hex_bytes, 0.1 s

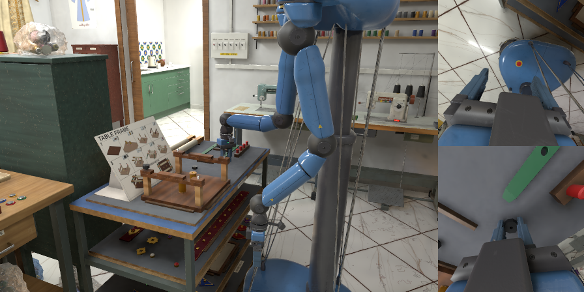R 39 631 1728, 0 100 0, 89 0 45, 28. L 151 814 1131, 0 100 0, 15 0 99, 94. Base. Camera 1436, 0 30 95, 100 0 0

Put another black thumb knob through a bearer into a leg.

7FB7FD7AF800800800FC4800800800800800800000800800800
